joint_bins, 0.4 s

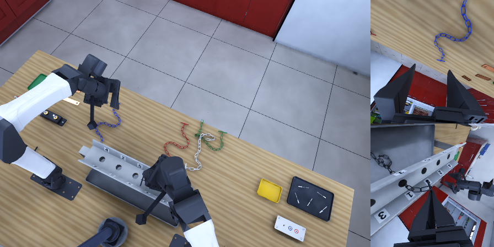R joints 49 -34 123 39 79 50, 196 -41 1021, 36 71 -60, -24 69 68, 2. L joints 7 -1 104 53 88 22, 386 239 933, 40 -8 -91, -21 96 -18, 75. Camera 54 -198 1788, 42 14 -90, 42 -90 6

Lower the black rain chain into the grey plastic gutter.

128 128 128 128 128 128 0 128 128 128 128 128 128 255
